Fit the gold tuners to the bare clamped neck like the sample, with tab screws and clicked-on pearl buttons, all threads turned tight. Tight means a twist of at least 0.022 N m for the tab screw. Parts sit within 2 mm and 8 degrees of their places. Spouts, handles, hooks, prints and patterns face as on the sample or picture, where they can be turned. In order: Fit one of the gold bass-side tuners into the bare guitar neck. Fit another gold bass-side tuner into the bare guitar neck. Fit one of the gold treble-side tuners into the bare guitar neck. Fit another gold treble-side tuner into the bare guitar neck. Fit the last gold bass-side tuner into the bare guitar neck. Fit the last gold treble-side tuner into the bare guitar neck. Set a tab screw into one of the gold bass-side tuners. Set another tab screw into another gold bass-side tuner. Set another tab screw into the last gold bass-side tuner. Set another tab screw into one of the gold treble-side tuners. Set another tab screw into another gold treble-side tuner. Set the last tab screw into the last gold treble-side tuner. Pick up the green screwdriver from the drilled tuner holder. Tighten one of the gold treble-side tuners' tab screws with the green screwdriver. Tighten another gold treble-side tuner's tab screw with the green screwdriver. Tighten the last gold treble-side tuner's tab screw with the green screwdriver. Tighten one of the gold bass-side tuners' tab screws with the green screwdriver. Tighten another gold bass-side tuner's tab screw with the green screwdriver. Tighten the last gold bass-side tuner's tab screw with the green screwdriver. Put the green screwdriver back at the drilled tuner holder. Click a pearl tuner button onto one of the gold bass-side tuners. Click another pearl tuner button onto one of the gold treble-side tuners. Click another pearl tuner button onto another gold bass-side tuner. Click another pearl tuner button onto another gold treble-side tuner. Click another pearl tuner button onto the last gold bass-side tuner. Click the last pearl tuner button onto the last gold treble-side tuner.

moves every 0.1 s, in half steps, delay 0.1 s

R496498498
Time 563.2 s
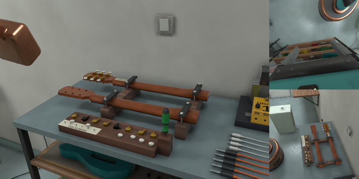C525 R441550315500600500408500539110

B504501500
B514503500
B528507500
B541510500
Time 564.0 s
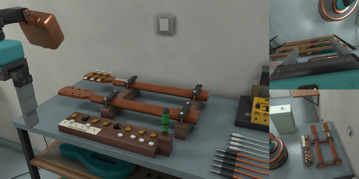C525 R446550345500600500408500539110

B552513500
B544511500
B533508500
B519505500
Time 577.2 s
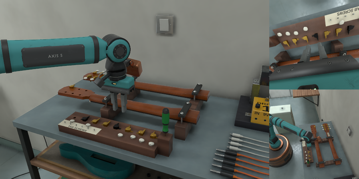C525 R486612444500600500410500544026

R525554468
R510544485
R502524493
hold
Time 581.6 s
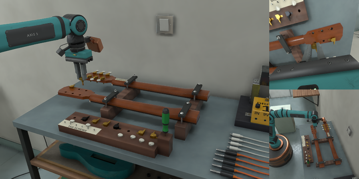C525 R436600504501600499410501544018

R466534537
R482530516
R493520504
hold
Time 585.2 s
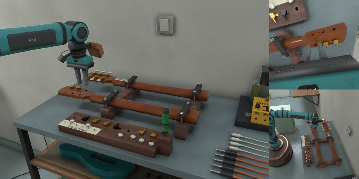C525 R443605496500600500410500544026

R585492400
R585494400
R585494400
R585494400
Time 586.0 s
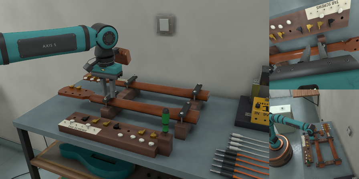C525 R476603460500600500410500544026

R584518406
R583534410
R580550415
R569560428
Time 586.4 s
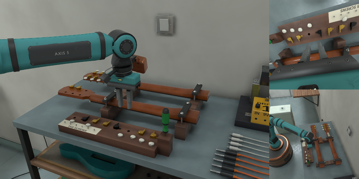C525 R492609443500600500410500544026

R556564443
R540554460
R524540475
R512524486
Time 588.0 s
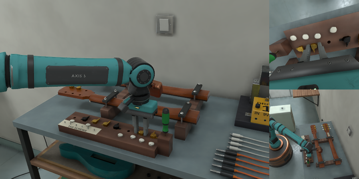C525 R502627434500600500410500544026

R499496499500498500474
hold
hold
hold
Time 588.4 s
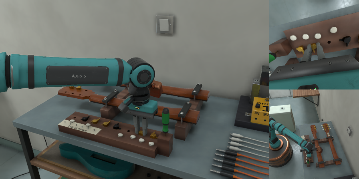C525 R502627434500600500410500543018

hold
hold
R496486498
R496472498500502500500
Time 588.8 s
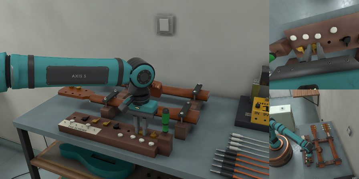C525 R502627434500600500410500543018

R493456501500504500500
R491448505500510500500
R480448513500522500500
R471454522501534499500
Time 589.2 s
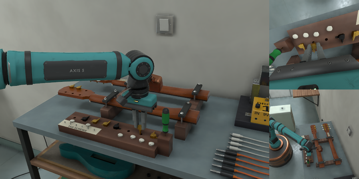C525 R500619435500600500413500549018

R464460528500542500500
R462466530500544500500
R462470530500544500500
R461472528500542500500
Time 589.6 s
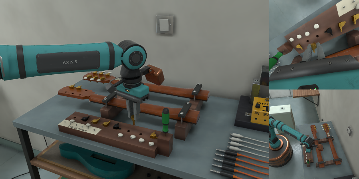C525 R494613440500600500430500571018

R459472530500542500500
R462476530500544500500
R461480531500544500500
R461482531500544500500
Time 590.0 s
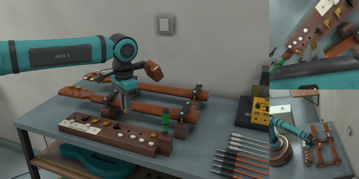C525 R487609446500600500452500588018

R459482530500544500500
R461484531500544500500
R461486531500544500500
R461488531500542500500
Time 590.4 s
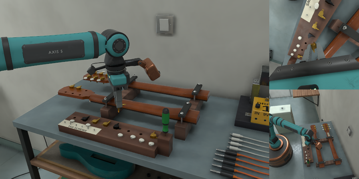C525 R480606452500600500479500598018

R459488532500542500500
R461490531500544500500
R461492531500544500500
R461492531500544500500
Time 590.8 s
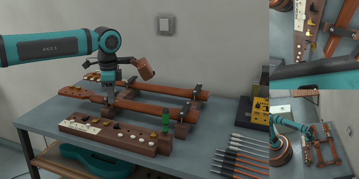C525 R473605458500600499507501600018

R461492531500544500500
R461492531500542500500
R461492531500542500500
R461492531500544500500
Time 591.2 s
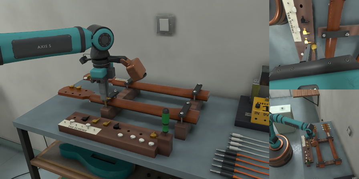C525 R466604464500600499534501594018

R459490532500544500500
R461490531500544500500
R459492532500544500500
R461492531500544500500
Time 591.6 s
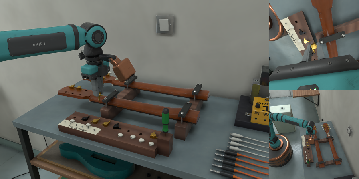C525 R459603470500600499560501580018

R461492531500542500500
R461492531500542500500
R461492531500544500500
R459492532500544500500
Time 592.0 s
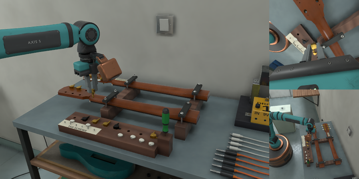C525 R452602476500600499580501560018

R461492531500544500500
R461492531501544501500
R461492531501544501500
R461492531500542500500
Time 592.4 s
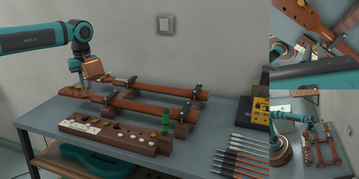C525 R446601482499600500594501535018

R459492532500542500500
R461492531500544500500
R461494531500544500500
R461496531500544500500
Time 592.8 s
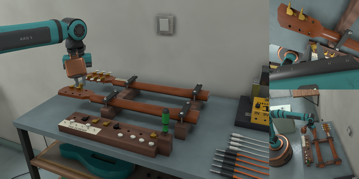C525 R439600488500600499600500507018

R461498531501542501500
R458498531501542501500
R459502530500544500500
R461506531500544500500
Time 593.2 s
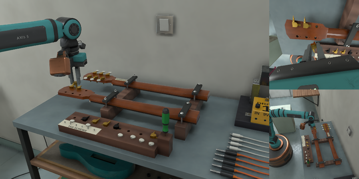C525 R431601493499600500598500480018

R468514527500538500500
R474520522501530501500
R481524512500520500500
R490522504500514500500
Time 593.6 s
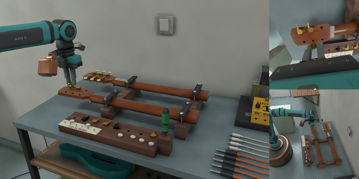C525 R427605498499600500591501459018

R494514500
hold
hold
R499496499
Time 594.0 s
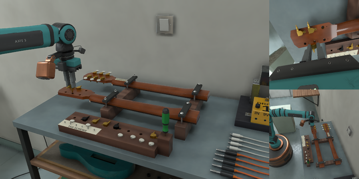C525 R426607498499600500590500457018

hold
R499498499
R499506499
R499516499
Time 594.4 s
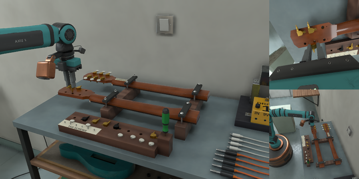C525 R426607498499600500590500457018

R499520499
R497520497
R497516497
R499514499
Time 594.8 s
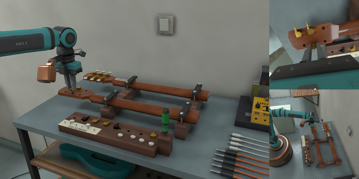C525 R426611498499600500590500457018

R499516499
R499516499
R497512500
hold
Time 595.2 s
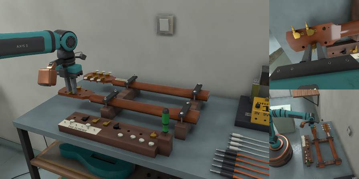C525 R426614498499600500590500457018

hold
R497498500500500500510
R497498500500500500508
R499498499
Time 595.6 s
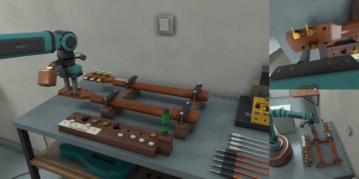C525 R426614498499600499590500457028

hold
R500486497
R502466493
R518456475
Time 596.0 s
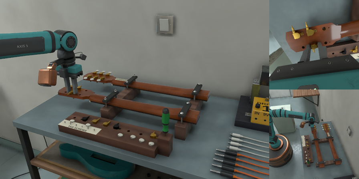C525 R427612498499600499590500457026

R545460445
R567478422
R574494409
R576506408
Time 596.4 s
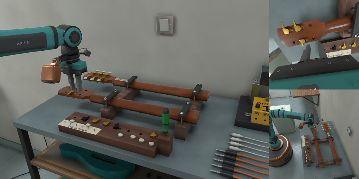C525 R437608486499600500590501457026

R577512407
R577516407
R577518407
R576520408
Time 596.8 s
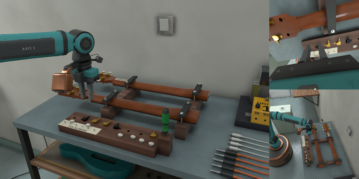C525 R452611469499600500590501457026

R576524408
R568530418
R555538433
R536538453
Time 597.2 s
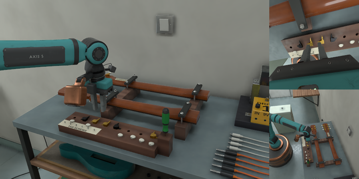C525 R465616454499600500590501457026

R519534474
R508522488
hold
hold
